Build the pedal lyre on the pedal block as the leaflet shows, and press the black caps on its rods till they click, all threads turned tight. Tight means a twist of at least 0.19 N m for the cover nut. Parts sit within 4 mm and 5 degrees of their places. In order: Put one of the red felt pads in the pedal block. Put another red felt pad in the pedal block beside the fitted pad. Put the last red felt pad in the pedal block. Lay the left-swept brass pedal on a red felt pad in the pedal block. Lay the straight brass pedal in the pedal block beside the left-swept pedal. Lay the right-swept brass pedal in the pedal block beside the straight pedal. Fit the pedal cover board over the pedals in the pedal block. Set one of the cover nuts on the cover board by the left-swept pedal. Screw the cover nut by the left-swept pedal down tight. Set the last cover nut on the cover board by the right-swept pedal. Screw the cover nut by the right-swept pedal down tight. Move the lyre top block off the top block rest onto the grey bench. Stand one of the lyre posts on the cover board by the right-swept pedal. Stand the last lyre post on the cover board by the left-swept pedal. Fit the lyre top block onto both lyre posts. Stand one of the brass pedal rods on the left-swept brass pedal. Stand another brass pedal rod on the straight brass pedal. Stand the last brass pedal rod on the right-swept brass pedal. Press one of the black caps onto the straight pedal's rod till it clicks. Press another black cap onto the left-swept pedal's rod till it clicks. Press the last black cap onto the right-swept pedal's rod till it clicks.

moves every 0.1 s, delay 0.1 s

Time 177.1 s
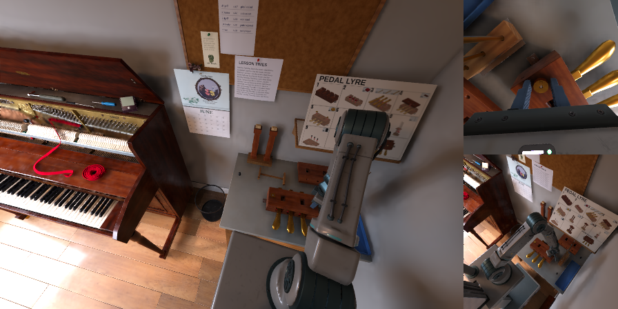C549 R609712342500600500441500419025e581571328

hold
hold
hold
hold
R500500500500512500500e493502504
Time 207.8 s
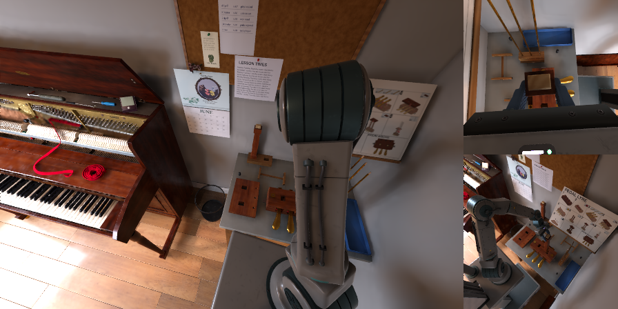C549 R594644346551585490482500402043e529534296

R505504496
hold
R500500500
hold
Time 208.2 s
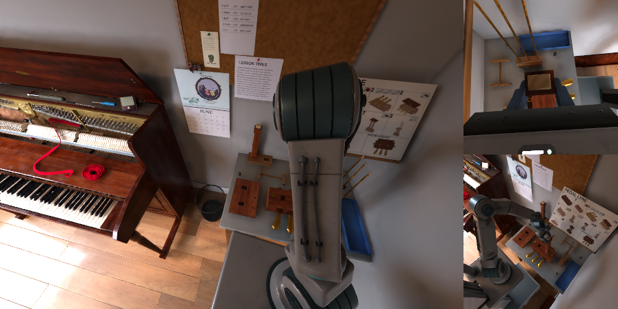C549 R595645345552585489479500402043e529535298

hold
R500501501500501500500
R500503502
R500504502
R500505502
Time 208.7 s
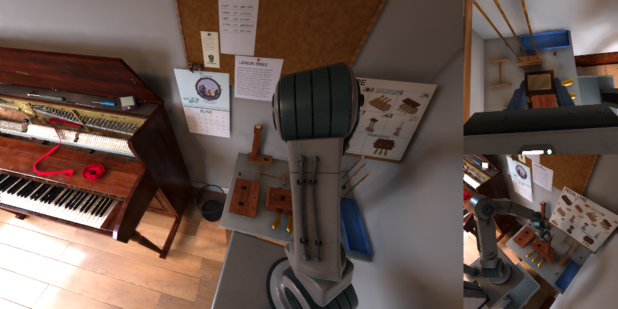C549 R595646345552585488478500403043e529536300

R500505501
R500505501
R500504500
R500504500
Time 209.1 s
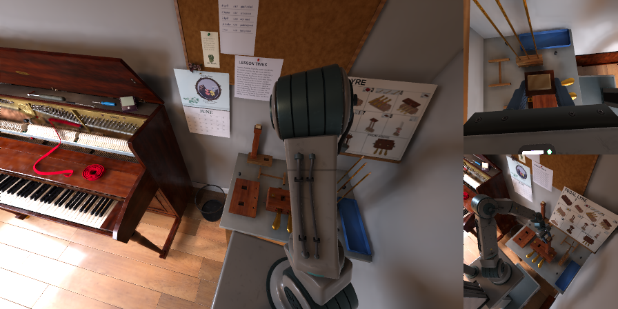C549 R595648346552585488478500403043e528537301

R500505500
R500505500
R500504500
R501505500
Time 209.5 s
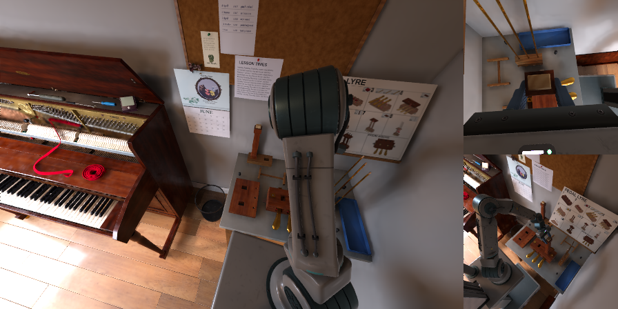C549 R595651346552585488478500403043e528538303

R500505500
R500505500
R500504500
R500503500501500499500
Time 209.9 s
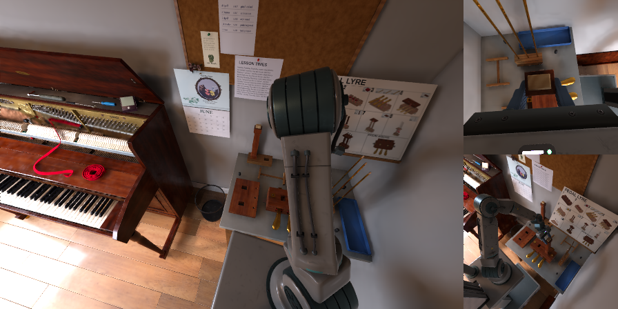C549 R595653346552585488478500403043e528539305

R500502500
hold
R501500501
hold
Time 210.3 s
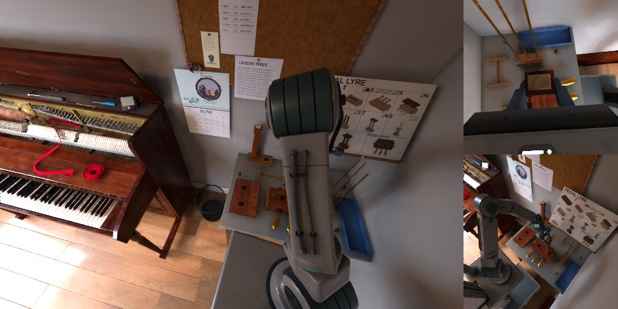C549 R595653346552585488478500403043e528539305

hold
hold
hold
hold
R501500501500500500516
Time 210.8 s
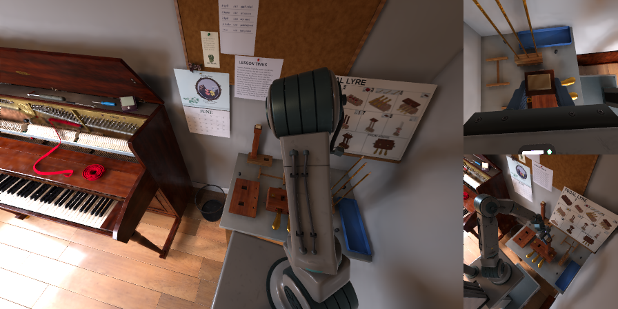C549 R595653346552585488478500403043e528539305

hold
hold
hold
hold
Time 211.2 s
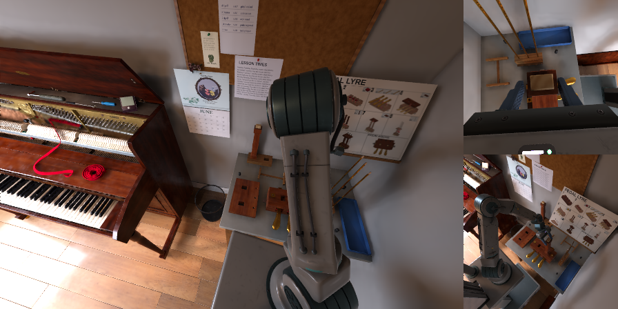C549 R596653346552585488478500403059e528539305

hold
hold
hold
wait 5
R500491500
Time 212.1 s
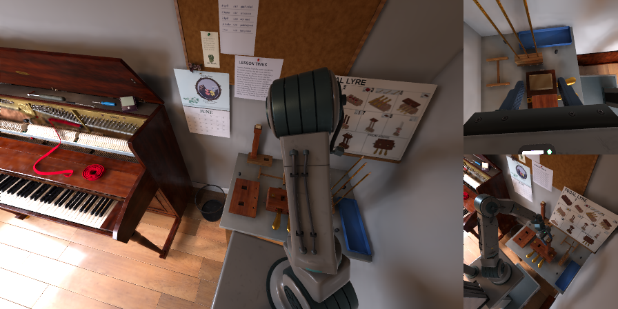C549 R596653346552585488478500403059e528539305

R500481500
R500473499
R499471500
R494471504502502500500
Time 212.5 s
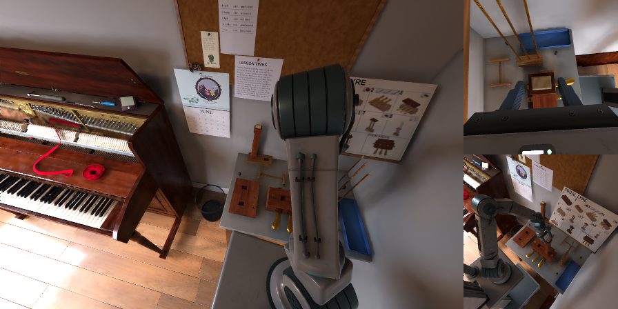C549 R596647346552585488478500402059e529536300

R489473509505505501500
R480483517509509502500
R474493523511513503503
R470501528512514504500
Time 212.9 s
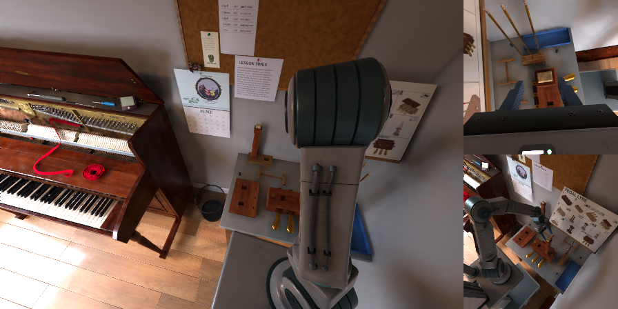C549 R591636349550586491471507404059e530532293

R471503529513514504500e487507508
R473504529513515504500
R474503530513515504500
R475503531512514505500
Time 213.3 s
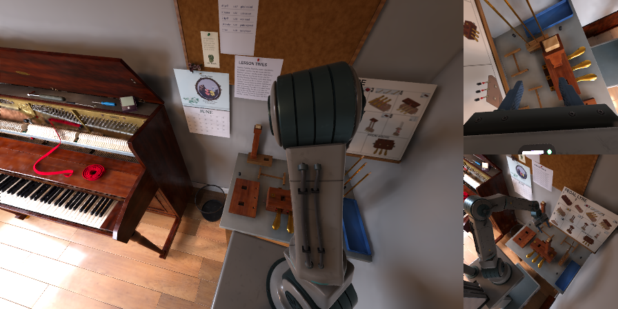C549 R579637361544590497452521415062e525534295

R476502532512514505500
R477502533512515506500
R477502534512515506500
R479502534512515506500
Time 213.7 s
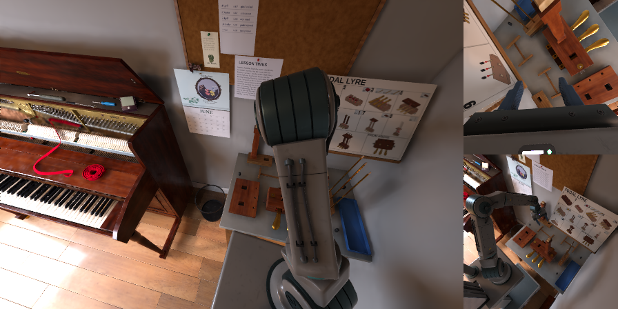C549 R569638374537593504434530431062e522538300

R480501534511514506503
R480501534511514507500
R480501535511515507500
R481501535511515507500e492515516
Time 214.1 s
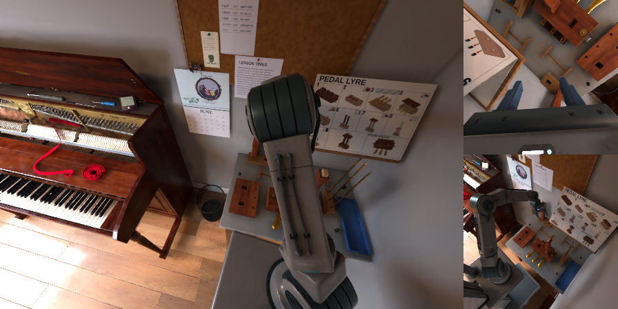C549 R560638388530595512418532452065e520542306

R481501536510515508500
R482502537510515508500
R483502537509515509500
R483502537509515509500
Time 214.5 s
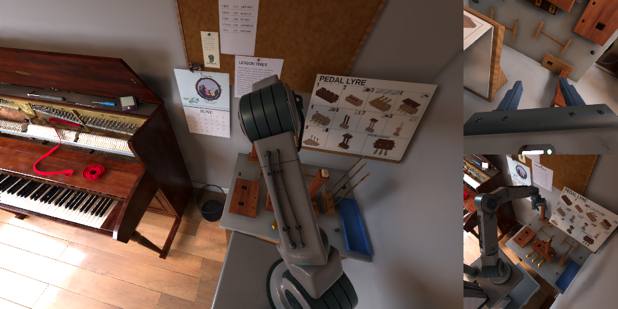C549 R552639402523595520407528476065e517549313

R483502538509515509500
R484504538508515510500
R484505539508515510500
R486507538507514510500
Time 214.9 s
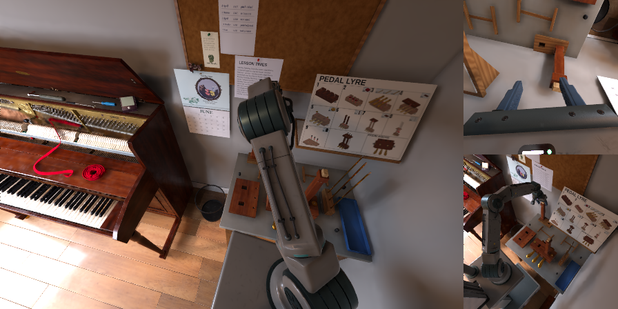C549 R544640418515595527401516499065e518557321

R486509535507513509500
R490512526505510507500
R493513516503506505500
R497509507502503503500
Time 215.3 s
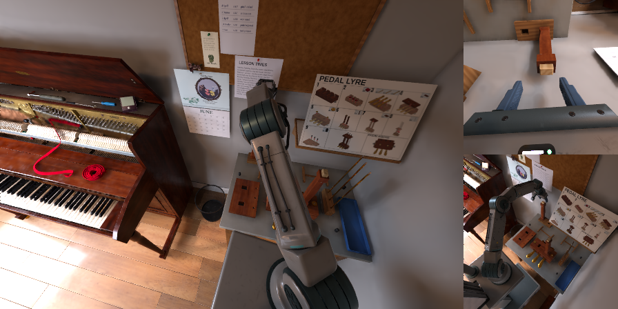C549 R539644432509594532402503519065e520567328

hold
hold
hold
R499509500
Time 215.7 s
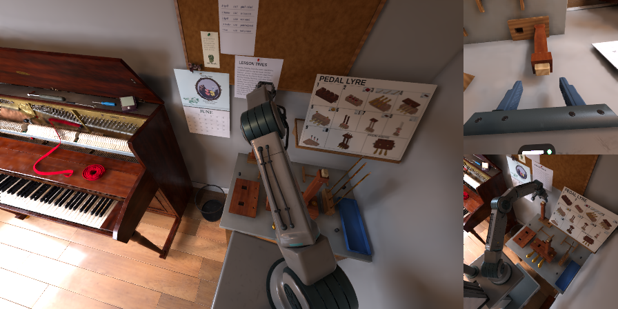C549 R538647434507594534402500521065e520569330

R497518500
R497526499e494511504
R498527499
R499527499
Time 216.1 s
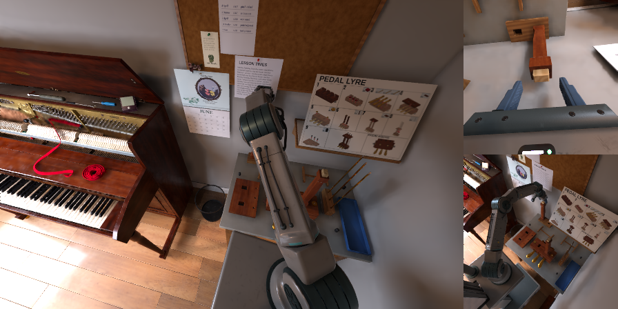C549 R537653434507594534402500521065e519571331

R500525500
R500521500
R500515500
R500507500
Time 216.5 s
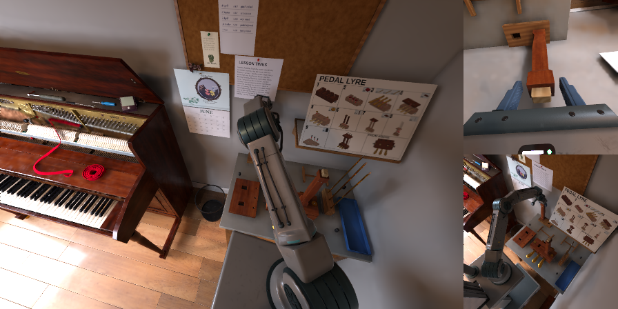C549 R537663433507594533402500521065e518576333

hold
hold
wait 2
R501500500500500500460
R500500500500500500460
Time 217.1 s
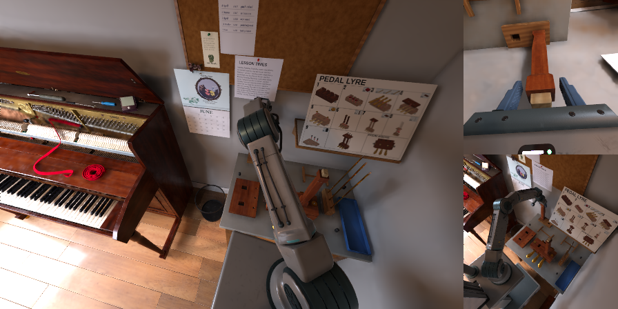C549 R537665433507594534402500521065e518577333

R500500500500500500460
R500500500500500500490
R500500500500500500490
R500500500500500500490
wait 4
R500493500
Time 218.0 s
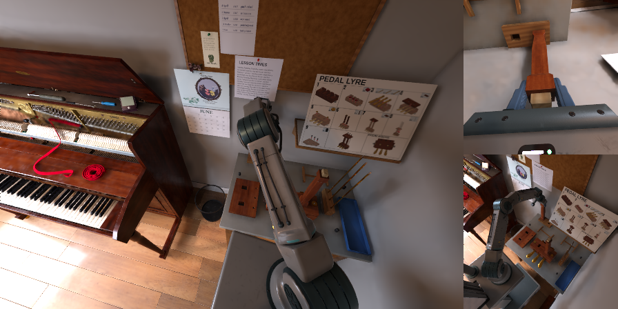C549 R537665433508594534402500521043e518577333

R500486499
R501479499500499500500
R502477495500497500500
R506478484498492499500
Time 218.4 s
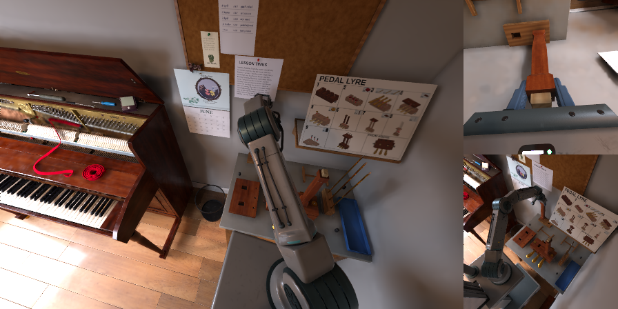C549 R537659433507594533402500520043e519574332

R511481470497485499500
R515486457496478499500e515460478
R518490449495474499500
R518491445495472498500
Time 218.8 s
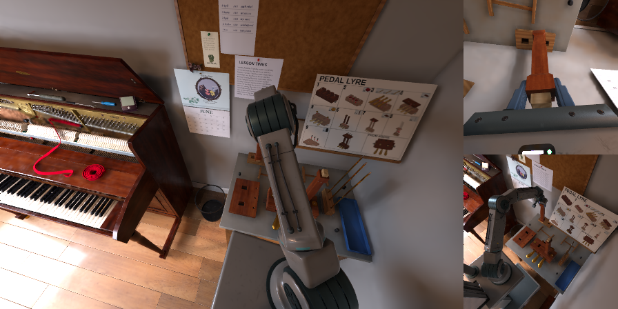C549 R542652420501595531400503497043e522561326

R518489445496471499500
R519488444496470500500
R520487445497470500500
R520487446498470501500
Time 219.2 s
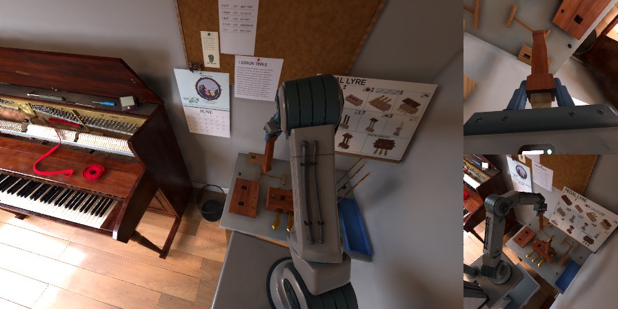C549 R550648397492597524410503457043e534545313

R520487446499470502500
R521488446499470502500
R522490447500470503500
R523493448501471504500e521486474
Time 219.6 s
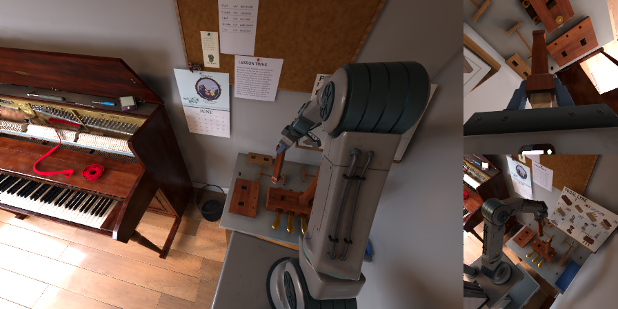C549 R558643375481597517436501423043e547534300

R523496449502472505500e518489478
R520499455502475505500e515493483
R517502463502480504500e514497488
R512505475501486502500
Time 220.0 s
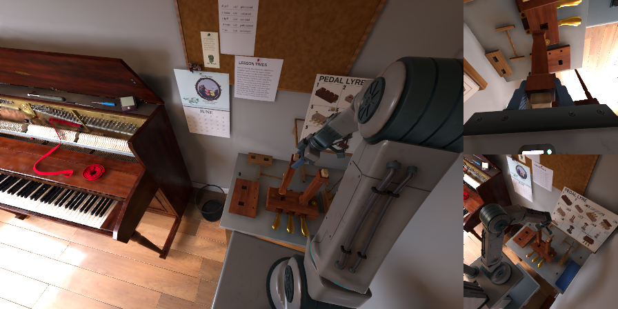C549 R568643354469594510471501404043e556529289

R508507485500492501500
R503505494500496501500
hold
hold
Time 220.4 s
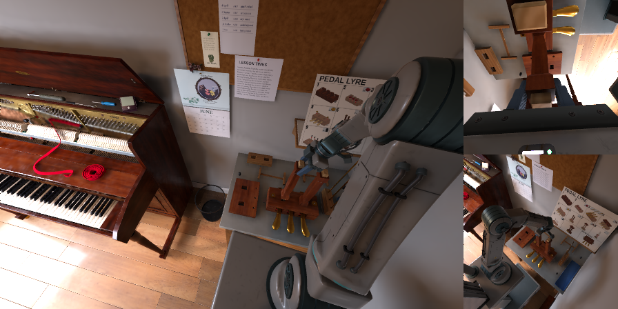C549 R570645350467594508479501402043e558529289

hold
R500500500
R500502500
R500504501500501500500
R500505501
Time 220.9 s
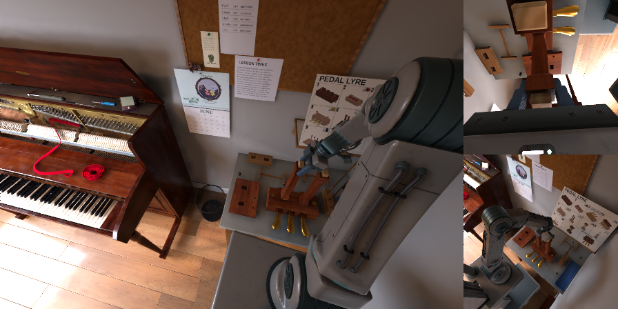C549 R570645350467594508479501402043e558530289

R500505501
R500505500
R500505500
R500505500
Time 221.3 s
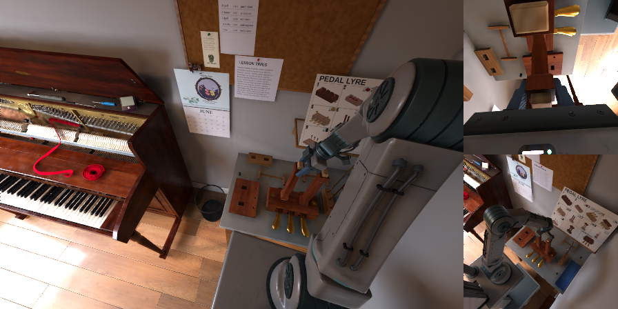C549 R570647351467594509478501403043e559530291

R500505500
R500505500
R500504500
R500504500
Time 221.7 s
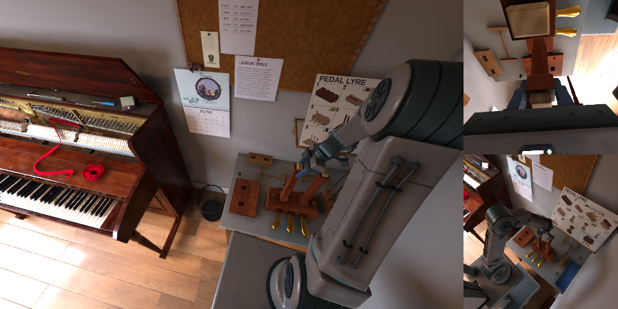C549 R570650351467594508478501402043e559531292

R500504500
R500505500
R500505500
R501504500
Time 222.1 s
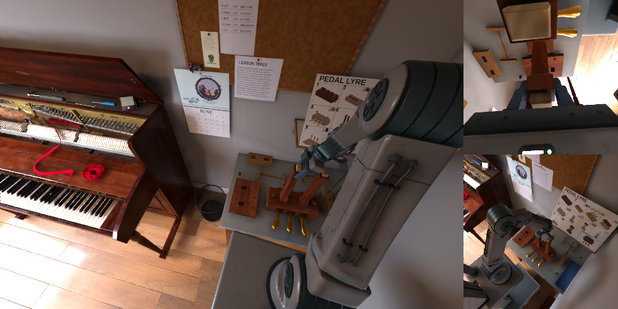C549 R570652351467594508478501402043e560532294

R501504500
R500500500
hold
hold
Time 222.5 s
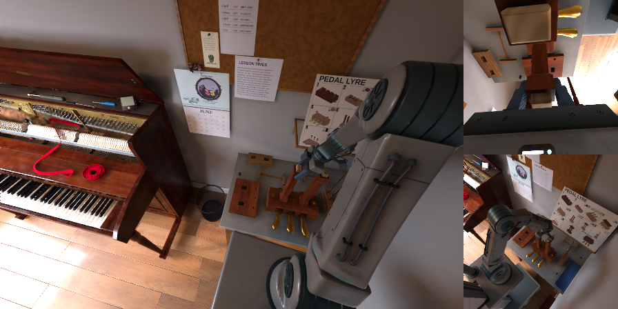C549 R570652351467594509478501402043e560532294

hold
hold
hold
R500500500500500500516
hold
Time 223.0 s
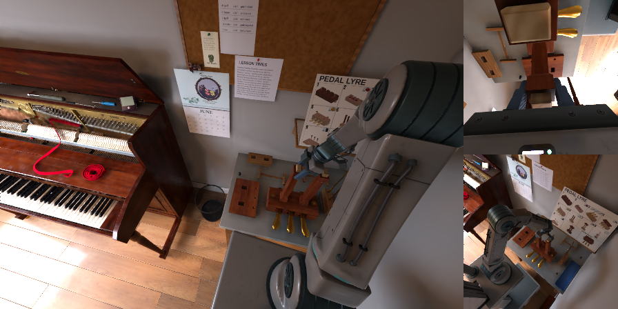C549 R570652351467594508478501403043e560532294

hold
hold
hold
hold
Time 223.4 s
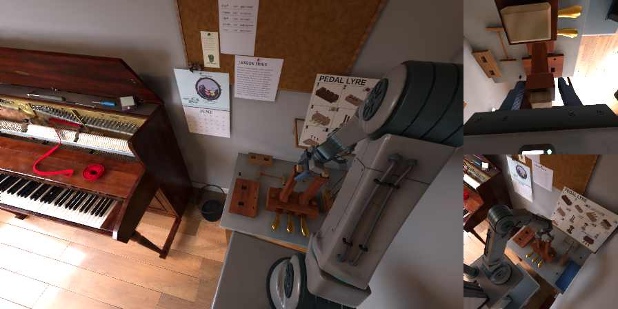C549 R570652351467594508478501403059e560532294

hold
hold
hold
hold
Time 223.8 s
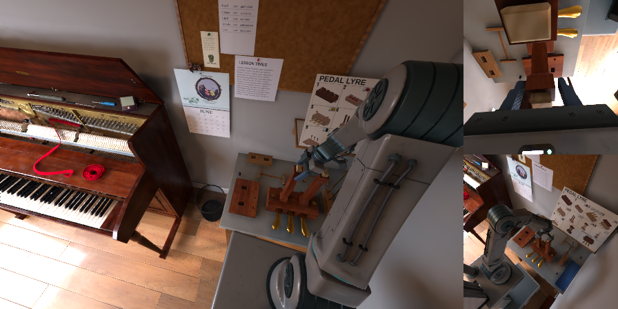C549 R570652351467594508478501403059e560532294

hold
hold
R500491500
R500481500
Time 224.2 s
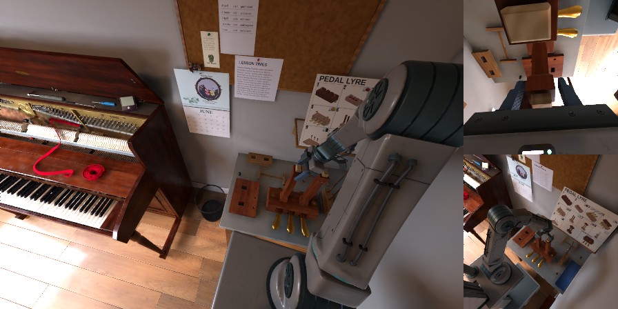C549 R570652351467594508478501403059e560532294

R500473500
R499471500
R492475501499500498500
R482483503498500496500
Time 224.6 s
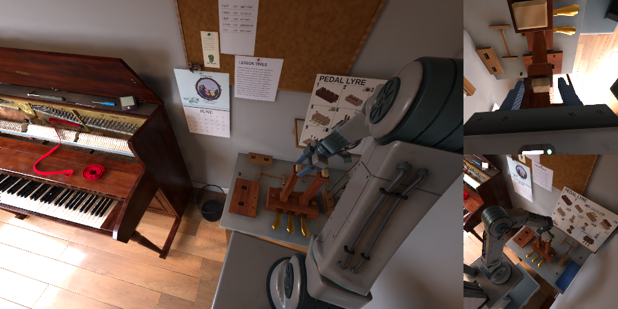C549 R570643351467594509478501403059e558529288

R470502507497500494500
R462521511497500492500
R460535514497500491500
R463539516497500490500
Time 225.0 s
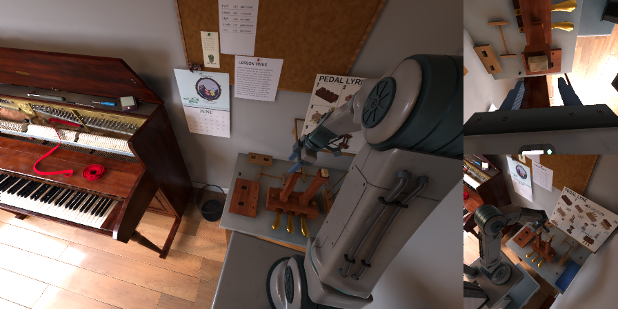C549 R559642354475597505478500403059e552528287

R467541519498500490500
R471543522499500491497e473523539
R473544524499500492500
R475545524499500493500
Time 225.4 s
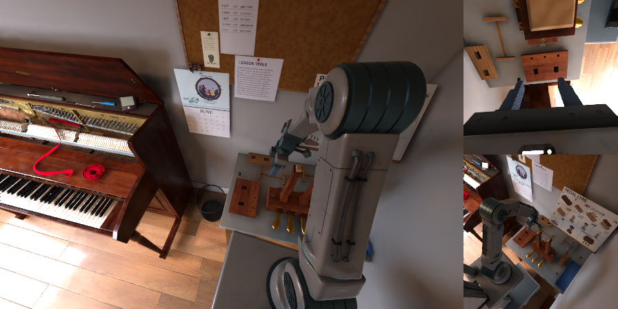C549 R543662362489599502478499403056e540538306

R477546524500499494500
R478547522500499495500
R479548521500500496500
R479549519500500497500
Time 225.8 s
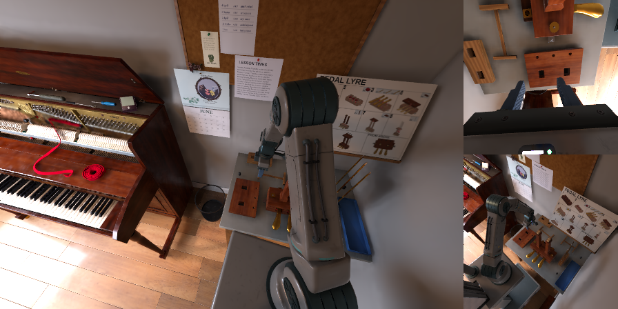C549 R533681372498600501478500402056e530553321

R479550517500500498500
R480550516500500499500e480544526
R481550515
R484548513
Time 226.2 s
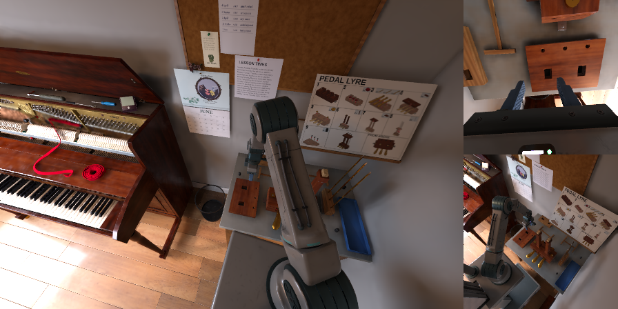C549 R526699378500600500478500402056e524566330

R489538508
R494525504
R497512502
hold
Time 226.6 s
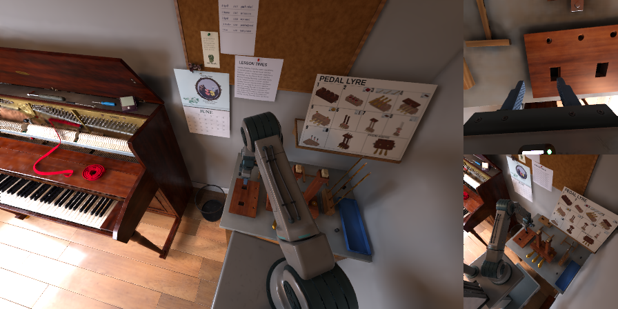C549 R521715381500600500478500402056e521581336

hold
hold
hold
R500509500
R500518500
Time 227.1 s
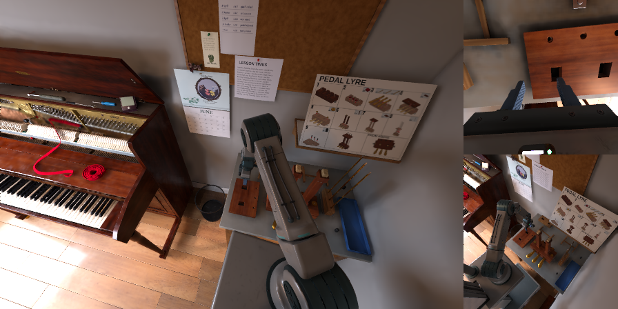C549 R520716382500600500478500402056e521582336

R500524500
R500523501
R501520500
R501514500
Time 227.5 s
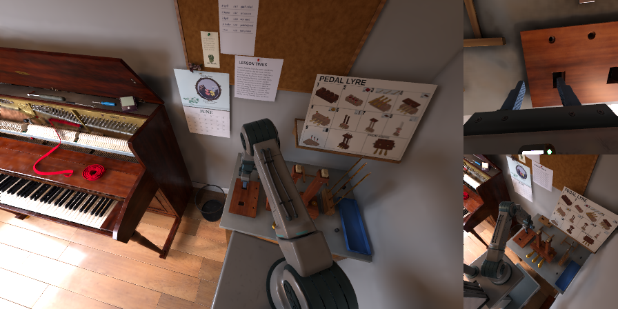C549 R520725382500600500478500402056e521589339

R500507500
hold
R500500500
hold
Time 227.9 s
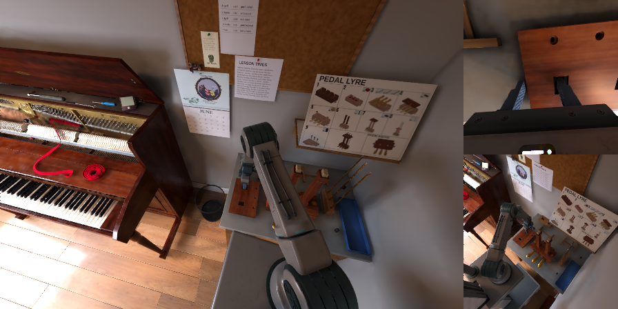C549 R521729382500600500478500402056e521592340

R500500500500500500460
R500500500500500500460
R500500500499500500460
R500500500500500500490
R500500500500500500490
R500500500499500500490
